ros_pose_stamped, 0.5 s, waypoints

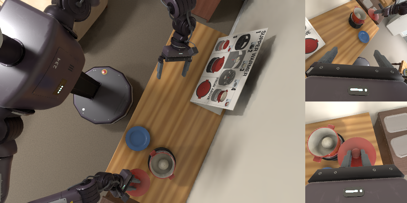R 557 -298 162, 63 -4 -77, -6 -100 0, 27. L 470 221 312, 20 -70 -68, -74 -57 36, 110. Camera 480 19 1099, -4 8 -100, 89 46 0
right_pose: {position: {x: 0.5566, y: -0.2980, z: 0.1622}, orientation: {x: 0.942, y: -0.028, z: 0.335, w: 0.010}}
right_gripper: {position: 0.0270}
left_pose: {position: {x: 0.4701, y: 0.2207, z: 0.3124}, orientation: {x: 0.850, y: -0.344, z: 0.247, w: 0.314}}
left_gripper: {position: 0.1100}

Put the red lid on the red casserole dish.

right_pose: {position: {x: 0.5925, y: -0.2394, z: 0.1864}, orientation: {x: 0.941, y: 0.044, z: 0.336, w: -0.017}}
right_gripper: {position: 0.0171}
left_pose: {position: {x: 0.4703, y: 0.2212, z: 0.3122}, orientation: {x: 0.850, y: -0.344, z: 0.248, w: 0.314}}
